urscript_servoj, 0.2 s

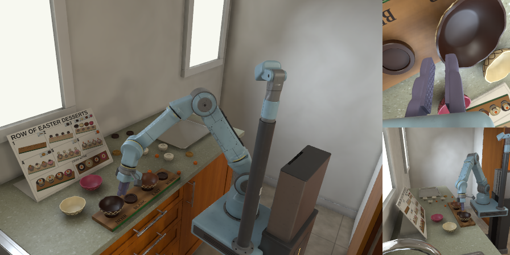R joints -35 28 16 105 5 37 26, 393 425 93, -1 37 -93, -2 93 37, 14. Torso joints 511. Base. Camera -422 1034 884, 56 -71 -43, -76 -64 7
servoj([-0.6113, 0.4973, 0.2718, 1.8335, 0.0817, 0.6496, 0.4481])
rq_move(205)
set_torso([0.511])
set_base([0.000, 0.000, 0.0000])

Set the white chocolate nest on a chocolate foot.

servoj([-0.6172, 0.5006, 0.2619, 1.7458, 0.0377, 0.7504, 0.4305])
